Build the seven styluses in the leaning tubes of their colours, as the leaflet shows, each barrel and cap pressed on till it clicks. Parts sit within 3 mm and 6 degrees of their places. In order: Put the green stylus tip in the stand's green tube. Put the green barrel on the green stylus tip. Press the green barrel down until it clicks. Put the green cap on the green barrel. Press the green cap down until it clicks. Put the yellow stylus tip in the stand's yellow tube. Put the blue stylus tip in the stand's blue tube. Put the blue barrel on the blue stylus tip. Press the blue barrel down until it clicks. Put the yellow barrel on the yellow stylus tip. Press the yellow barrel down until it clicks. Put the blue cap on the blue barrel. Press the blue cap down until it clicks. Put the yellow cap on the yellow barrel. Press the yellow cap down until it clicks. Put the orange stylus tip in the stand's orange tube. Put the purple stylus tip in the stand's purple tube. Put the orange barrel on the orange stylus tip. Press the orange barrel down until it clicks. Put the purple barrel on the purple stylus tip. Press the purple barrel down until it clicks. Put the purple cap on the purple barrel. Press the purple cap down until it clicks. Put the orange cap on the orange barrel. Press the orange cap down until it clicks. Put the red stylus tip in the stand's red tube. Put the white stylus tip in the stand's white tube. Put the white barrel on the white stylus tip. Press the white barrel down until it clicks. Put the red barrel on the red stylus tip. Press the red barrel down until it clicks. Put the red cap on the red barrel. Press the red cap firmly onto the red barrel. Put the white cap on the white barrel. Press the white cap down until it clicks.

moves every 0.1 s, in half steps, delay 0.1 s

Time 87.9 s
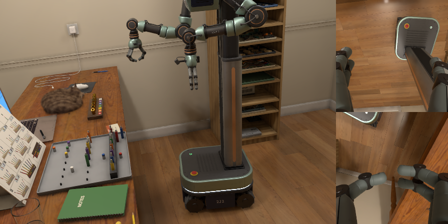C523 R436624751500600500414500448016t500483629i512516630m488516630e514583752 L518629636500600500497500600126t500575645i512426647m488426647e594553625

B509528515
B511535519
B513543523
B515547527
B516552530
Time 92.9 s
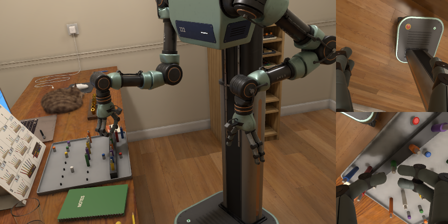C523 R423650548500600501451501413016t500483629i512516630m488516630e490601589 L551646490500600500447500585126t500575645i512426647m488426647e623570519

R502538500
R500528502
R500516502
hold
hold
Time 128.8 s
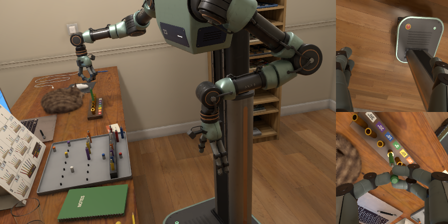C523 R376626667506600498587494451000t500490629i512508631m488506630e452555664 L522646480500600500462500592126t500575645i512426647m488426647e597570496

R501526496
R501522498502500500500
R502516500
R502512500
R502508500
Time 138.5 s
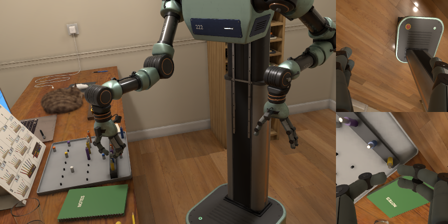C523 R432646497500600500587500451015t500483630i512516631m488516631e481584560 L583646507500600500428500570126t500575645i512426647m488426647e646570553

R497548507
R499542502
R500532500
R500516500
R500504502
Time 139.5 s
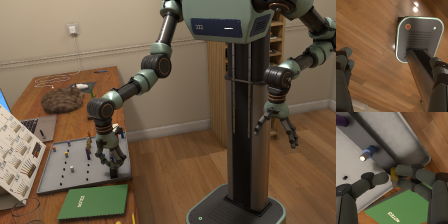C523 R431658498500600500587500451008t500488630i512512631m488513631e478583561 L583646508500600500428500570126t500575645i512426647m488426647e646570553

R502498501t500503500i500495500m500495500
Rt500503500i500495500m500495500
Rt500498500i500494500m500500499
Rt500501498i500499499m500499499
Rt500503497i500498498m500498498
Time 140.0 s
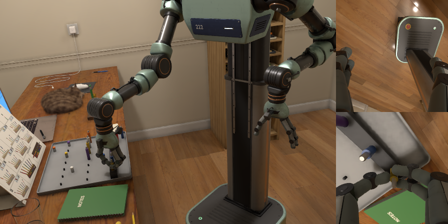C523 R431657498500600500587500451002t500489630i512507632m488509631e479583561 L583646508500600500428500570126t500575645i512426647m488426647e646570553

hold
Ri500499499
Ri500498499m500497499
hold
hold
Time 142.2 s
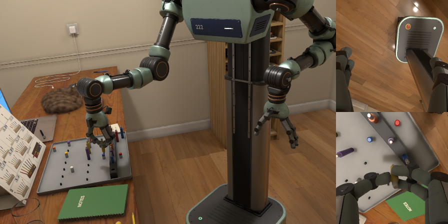C523 R420642515500600502589501455000t500491629i512507630m488507630e476588570 L583646508500600500428500570126t500575645i512426647m488426647e646570553

R451486598502494500500
R454488599504494499500
R456490599504494499500
R459492596504494499500
R460492600504494499500
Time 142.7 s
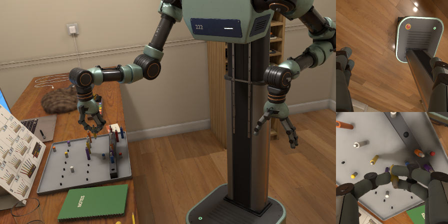C523 R407639540500600504592501460000t500491629i512507630m488507630e466591589 L583646508500600500428500570126t500575645i512426647m488426647e646570553

R460494600504494499500
R463494603504494499500
R465494603502492500500
R465494603502492500500
R467496602504494499500
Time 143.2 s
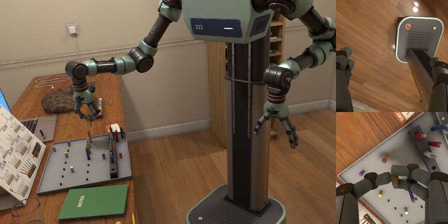C523 R397638568501600507594502466000t500491629i512507630m488507630e458587611 L583646508500600500428500570126t500575645i512426647m488426647e646570553

R469496602504494499500
R471498603504494499500
R473498601504494499500
R473498603504494499500
R474496601502494500500
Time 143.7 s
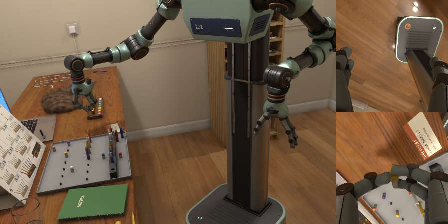C523 R388638595501599511596502472000t500491629i512507630m488507630e453577632 L583646508500600500428500570126t500575645i512426647m488426647e646570553

R477496602502492500500
R480498606504492499500
R481500603504494499500
R483500601502496500500
R484500607502494500500
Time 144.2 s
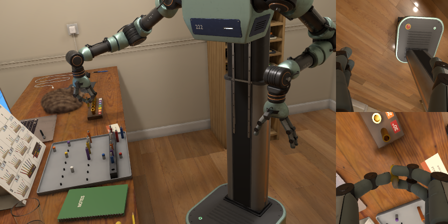C523 R382638624502599513597501477000t500491629i512507630m488507630e451564648 L583646508500600500428500570126t500575645i512426647m488426647e646570553

R488500604504494499500
R491500603504494499500
R495502594
R498502570502496500500
R500500545
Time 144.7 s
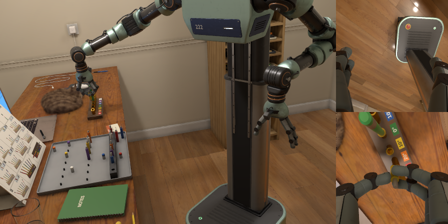C523 R379639651502599515598501482000t500491629i512507630m488507630e450553656 L583646508500600500428500570126t500575645i512426647m488426647e646570553

R501500522
hold
hold
hold
hold
hold
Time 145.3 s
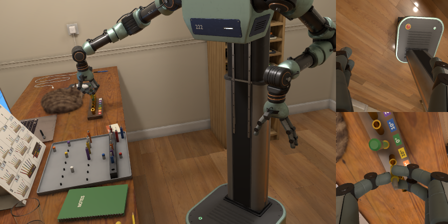C523 R379640655502599516599500483000t500491629i512507630m488507630e450552656 L583646508500600500428500570126t500575645i512426647m488426647e646570553

R503498497
hold
R503496497
hold
hold
R502504501502500500500
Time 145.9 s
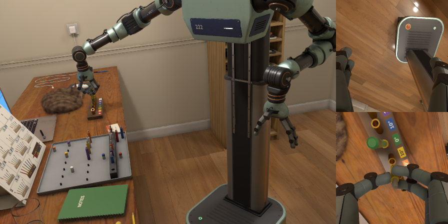C523 R379639654502599516599500483000t500491629i512507630m488507630e450551657 L583646508500600500428500570126t500575645i512426647m488426647e646570553

R500510502
R500518502
R501522504502500501500
R501528506
R501528504
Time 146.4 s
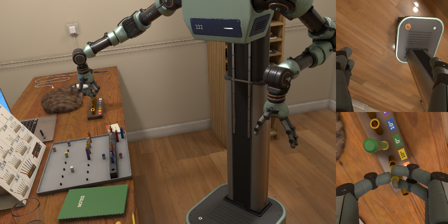C523 R379644655502599517599500483000t500491629i512507630m488507630e451556654 L583646508500600500428500570126t500575645i512426647m488426647e646570553

R501530504
R501530506
R501528506
R501522504m500497499
R500512502t500501499i500500499m500500499
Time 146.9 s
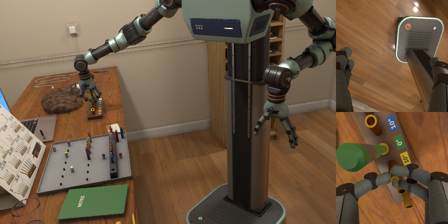C523 R379652657502598517599501483000t500491629i512507630m488507630e450563648 L583646508500600500428500570126t500575645i512426647m488426647e646570553

Rt500496500i500505500m500505500
Rt500492502i500508501m500508501
Rt500492501i500508500m500508501
Ri500507501m500508502
Ri500503500m500504501
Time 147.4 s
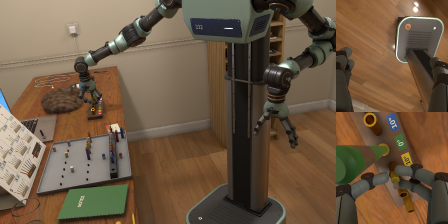C523 R378654657502598518599501483011t500485630i512514631m488513630e450564646 L583646508500600500428500570126t500575645i512426647m488426647e646570553

Rm500501500
hold
Ri500499500
Rm500499500
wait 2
R501480498
R501462494
R501444487
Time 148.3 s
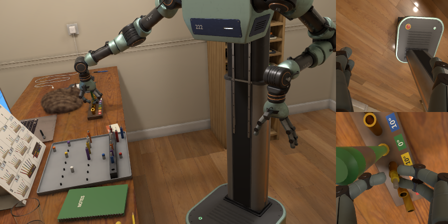C523 R378653657502598518599501483016t500482629i512516631m488516631e450563647 L583646508500600500428500570126t500575645i512426647m488426647e646570553

R505438476
R513448452498502499500
R521462423
R525478406498502499500
R530488400496504501500
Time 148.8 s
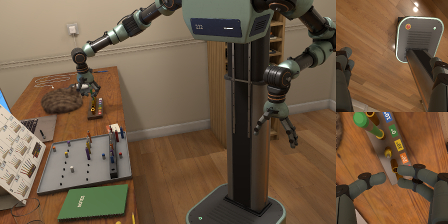C523 R380640646502599517598501482016t500482629i512516631m488516631e451553656 L583646508500600500428500570126t500575645i512426647m488426647e646570553

R531494398496504501500
R533496398496504499500
R533498398
R533500398498502499500
R534502400496504501500
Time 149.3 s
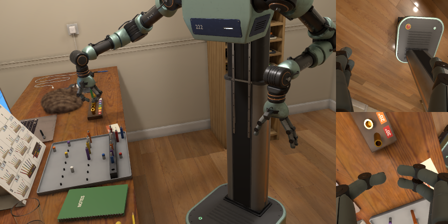C523 R389638619503599514598500479016t500482629i512516631m488516631e453561652 L583646508500600500428500570126t500575645i512426647m488426647e646570553

R537504397496504501500
R538504399496504501500
R536504399496504499500
R536504399496504499500
R538506399
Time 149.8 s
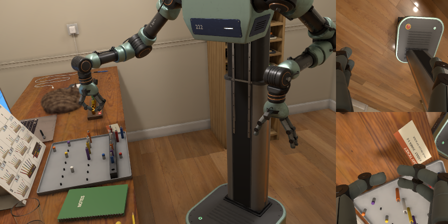C523 R398640592503599511597500476016t500482629i512516631m488516631e457578637 L583646508500600500428500570126t500575645i512426647m488426647e646570553

R538506399496502501500
R538506399497504503500
R538504401497504503500
R540504398496504501500
R540506400496504501500
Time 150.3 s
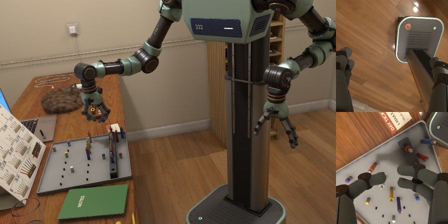C523 R408641564502600507596500473016t500482629i512516631m488516631e464591614 L583646508500600500428500570126t500575645i512426647m488426647e646570553

R541506402496504501500
R541506402494502501500
R539504402495502503500
R539504404497504503500
R539504404496504501500
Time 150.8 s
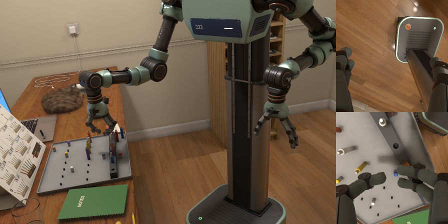C523 R418643537501600503595500470016t500482629i512516631m488516631e474594590 L583646508500600500428500570126t500575645i512426647m488426647e646570553

R539504404496502501500
R537502411497502503500
R529502433
R519502459496502501500
R508500482
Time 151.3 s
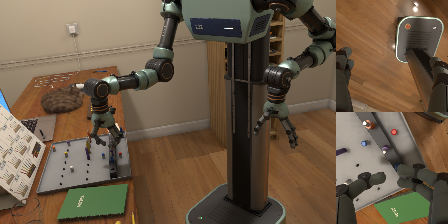C523 R428645513500600501595500467016t500482629i512516631m488516631e481591571 L583646507500600500428500570126t500575645i512426647m488426647e646570553

hold
hold
hold
hold
hold
R501498504
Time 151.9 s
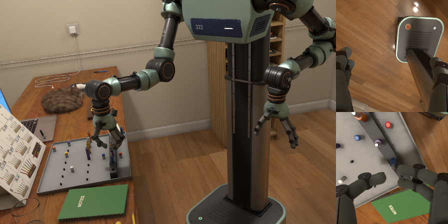C523 R429645510500600500594500467016t500482629i512516631m488516631e482590570 L583646508500600500428500570126t500575645i512426647m488426647e646570553

R499500506
hold
hold
hold
R502510500
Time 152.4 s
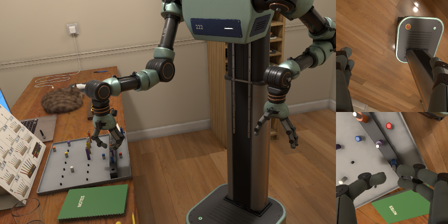C523 R429645511500600500594500467016t500482629i512516631m488516631e482590570 L583646508500600500428500570126t500575645i512426647m488426647e646570553

R502526500
R500538500
R500544502
R500540502
R500530502
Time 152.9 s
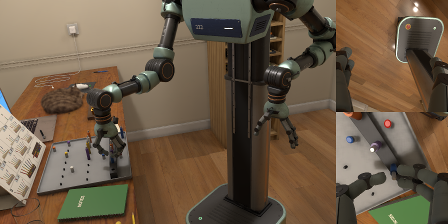C523 R429654511500600500594500467016t500482629i512516631m488516631e481590570 L583646508500600500428500570126t500575645i512426647m488426647e646570553

R500516502
hold
hold
Rt500504500i500496500m500496500
Rt500505500i500495500m500495500
Ri500495500m500495500
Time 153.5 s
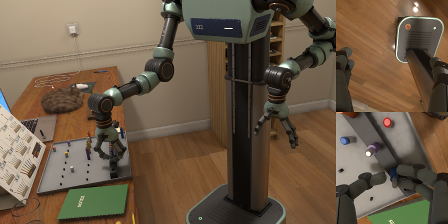C523 R429657511500600500594500467013t500484629i512514631m488514631e481590570 L583646508500600500428500570126t500575645i512426647m488426647e646570553

Rt500504500i500495500m500495500
Rt500503500i500495500m500495500
Rt500503500i500495500m500495500
Rt500499500i500495500m500495500
Rt500501499i500499499m500499499
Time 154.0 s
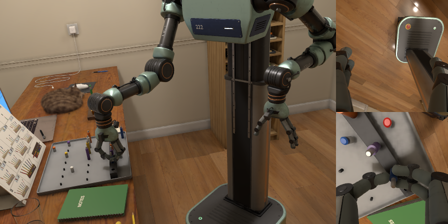C523 R429657511500600500594500467002t500489630i512508631m488508631e481590570 L583646508500600500428500570126t500575645i512426647m488426647e646570553

Rt500503498i500498498m500498498
Rt500505497
Ri500498498m500498498
Rt500505497i500496498m500497498
Rt500504498
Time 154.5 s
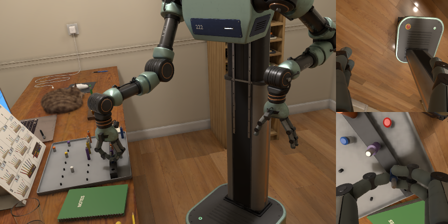C523 R429657511500600500594500467000t500490629i512507630m488507630e481590570 L583646508500600500428500570126t500575645i512426647m488426647e646570553

hold
hold
R500482502
R500464502
R497444507
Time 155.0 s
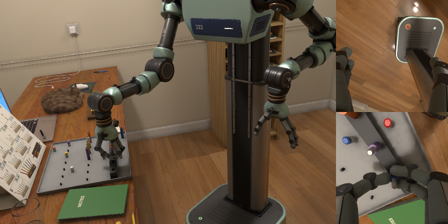C523 R429655511500600500594500467000t500490629i512506630m488507630e481590570 L583646508500600500428500570126t500575645i512426647m488426647e646570553

R492430518
R478432544498500500500
R463446568496500499500
R454462585495500497500
R453480595495498497500
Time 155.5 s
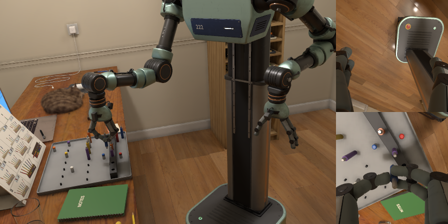C523 R423639521500600497594499467000t500490629i512506630m488507630e479592577 L583646507500600500428500570126t500575645i512426647m488426647e646570553

R455498595495498497500
R457510596495500497500
R459518596495502497500
R461522596
R464526591497500497500
